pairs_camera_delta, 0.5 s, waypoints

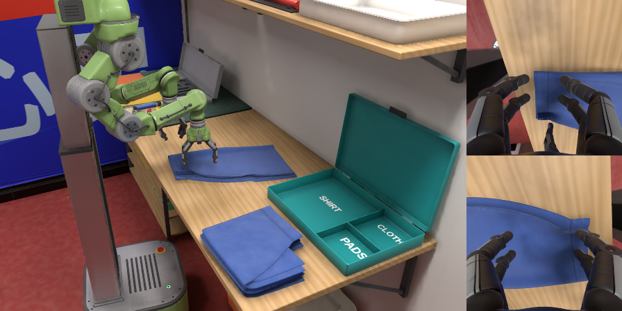R -134 15 1719, 2 88 48, -99 9 -12, 100, tips 19 -58 147, 18 58 147, -18 59 147, -18 -59 147. L -260 -90 1826, 1 88 48, 96 -15 25, 48, tips 18 32 147, 18 -32 147, -18 -32 147, -18 32 147. Base. Camera 920, -1 -87 -48

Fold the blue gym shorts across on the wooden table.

R: position x=-44 y=-8 z=+15 rotation rx=+0.1 ry=-3.6 rz=-1.4 grip=-18 thumb thumb_x=+0 thumb_y=+10 thumb_z=+0 index index_x=+0 index_y=-11 index_z=+0 middle middle_x=+0 middle_y=-9 middle_z=+0 ring ring_x=+0 ring_y=+10 ring_z=+0 | L: position x=-2 y=+2 z=+6 grip=-1 thumb thumb_x=+0 thumb_y=-1 thumb_z=+0 index index_x=+0 index_y=+2 index_z=+0 middle middle_x=+0 middle_y=+1 middle_z=+0 ring ring_x=+0 ring_y=-2 ring_z=+0 | base forward=+0 left=+0 turn_left=+0.0
